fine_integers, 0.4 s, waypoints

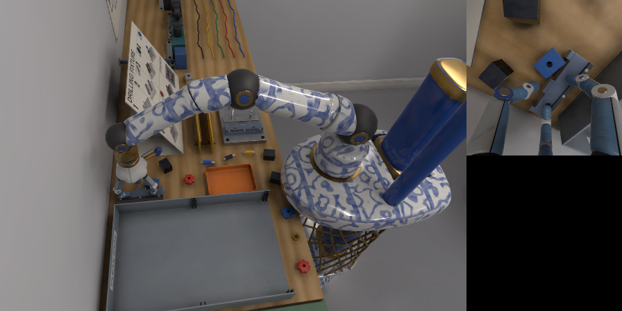R 678 -45 29, -1 -5 -100, 0 100 -5, 54, tips 0 -18 147, 39 25 147, -33 24 146. Base. Camera 534 523 910, -16 -59 -79, -98 17 7
67777,-4484,2854,-25,-31345,822,5414,0,-1819,14683,3903,2541,14686,-3252,2406,14567,0,0,0

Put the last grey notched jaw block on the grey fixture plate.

67656,-2438,4076,-64,-31377,287,8105,0,-4138,14682,4898,2897,14682,-4491,2688,14666,2,-8,-4
